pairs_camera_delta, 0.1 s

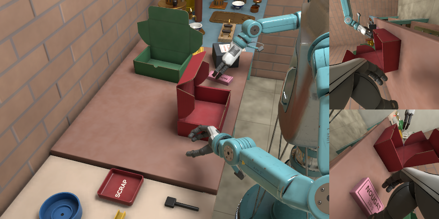R 251 -169 1443, -33 53 78, -57 54 -61, 68, tips 15 5 125, 21 88 126, 4 88 125. L 87 114 1029, -73 34 59, -26 67 -70, 50, tips 15 -14 124, 21 -79 126, 4 -79 125. Base. Camera 849, -5 -77 -64

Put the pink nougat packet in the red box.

R: position x=+1 y=+15 z=+13 rotation rx=+0.1 ry=-0.1 rz=+0.1 grip=-6 thumb thumb_x=+0 thumb_y=+6 thumb_z=+0 index index_x=+0 index_y=-3 index_z=+0 middle middle_x=+0 middle_y=-2 middle_z=+0 | L: position x=+0 y=+0 z=+0 grip=+1 thumb thumb_x=+0 thumb_y=+0 thumb_z=+0 index index_x=+0 index_y=+0 index_z=+0 middle middle_x=+0 middle_y=+0 middle_z=+0
